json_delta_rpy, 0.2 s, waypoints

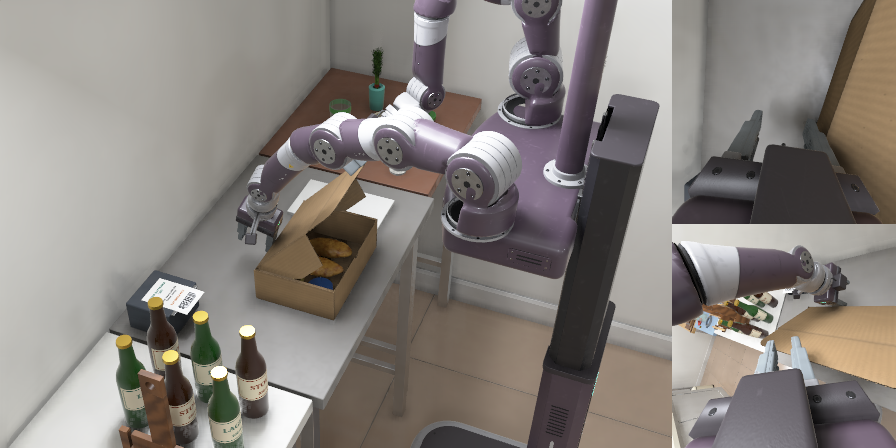R 386 4 334, 51 64 -58, 42 -77 -48, 22. L 612 27 76, 26 -20 -94, -96 -6 -26, 60. Base. Camera -203 1431 1443, 31 -71 -63, -92 -40 0

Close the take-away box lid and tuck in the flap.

{"right": {"position": {"x": -13.9, "y": -1.5, "z": -25.8}, "rotation": {"roll": -0.1, "pitch": -1.7, "yaw": 0.5}}, "left": {"position": {"x": 0.1, "y": 0.2, "z": 0.0}, "rotation": {"roll": 0.4, "pitch": -0.4, "yaw": 0.0}}, "base": {"forward": -0.7, "left": 0.1, "turn_left": 0.0}}
